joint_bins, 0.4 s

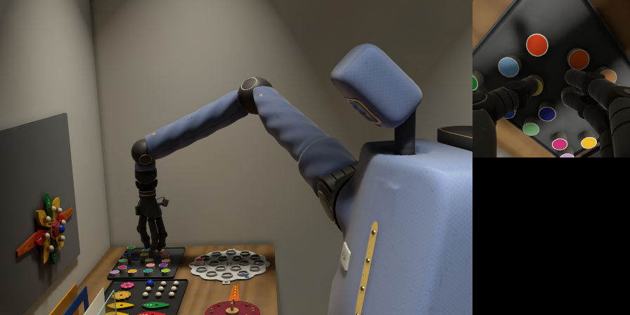R joints -22 117 -11 82 -59 28 -29, 566 -912 60, -1 0 -100, -53 85 0, 32, tips 0 -28 177, 15 26 178, -15 26 178. Torso joints 573. Base. Camera 522 941 707, -14 -97 -18, -99 15 -4

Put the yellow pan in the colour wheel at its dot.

105 136 136 114 139 140 93 53 128 128 128 128 128 128 128 128 128 127 128 128 128
